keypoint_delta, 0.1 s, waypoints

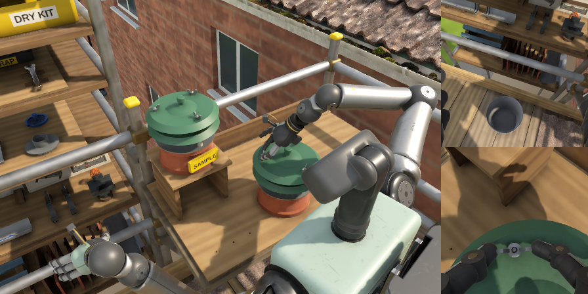R 128 797 942, -54 83 15, 22 -4 98, 32, tips 0 -26 145, 23 78 145, 0 24 146, -23 82 144. L -405 811 555, -57 64 52, 67 0 74, 126, tips 0 76 145, 23 -74 146, 0 -74 147, -23 -74 146. Base. Camera 1052, -2 63 77, 100 4 0

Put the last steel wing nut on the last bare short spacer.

R500506499503500516497500488t500508498i500501500m500488497r500500500 L500500501499501498500500497t500500499i500500500m500499500r500500500 B500500500
